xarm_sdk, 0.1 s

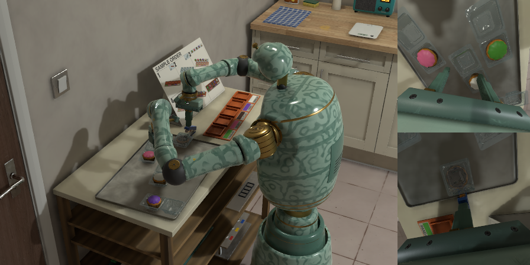R 533 -42 73, -1 13 -99, 100 6 0, 0. L 500 249 90, 1 -1 -100, -88 48 -1, 64. Base. Camera -430 1733 1275, 39 -76 -53, -89 -45 -1
right.set_servo_cartesian([533.3, -41.6, 72.7, -179.8, -7.5, 93.4])
right.set_gripper_position(0)
left.set_servo_cartesian([500.3, 248.9, 89.7, -179.3, -0.2, -118.8])
left.set_gripper_position(494)
base.move(0.0, 0.0, 0.0)

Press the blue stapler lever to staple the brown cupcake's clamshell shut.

right.set_servo_cartesian([531.0, -13.0, 80.1, -179.8, -3.7, 93.4])
right.set_gripper_position(2)
left.set_servo_cartesian([500.6, 249.9, 89.1, -179.3, -0.3, -118.8])
base.move(-0.1, -0.1, 0.0)
